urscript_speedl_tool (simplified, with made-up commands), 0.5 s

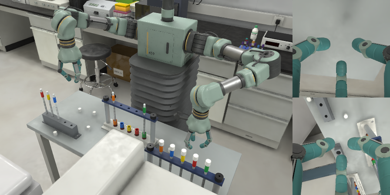R -309 537 920, 0 100 0, 99 0 16, 23, tips 0 -19 146, 17 10 146, -17 10 146. L 211 732 727, 0 100 0, -13 0 99, 38, tips 0 27 146, 23 -14 147, -24 -13 146. Base. Camera 831, 1 57 82, 100 -1 0

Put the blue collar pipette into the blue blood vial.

right: speedl(in_tool([0.027, -0.153, 0.096, 0.00, 0.00, 0.00]), a=5)
right: rq_move(213)
right: set_thumb([0.000, 0.000, 0.000])
right: set_index([0.000, 0.000, 0.000])
right: set_middle([0.000, 0.000, 0.000])
left: speedl(in_tool([0.000, 0.000, 0.000, 0.00, 0.00, 0.00]), a=5)
left: rq_move(186)
left: set_thumb([0.000, 0.000, 0.000])
left: set_index([0.000, 0.000, 0.000])
left: set_middle([0.000, 0.000, 0.000])
set_base([0.000, 0.000, 0.000])
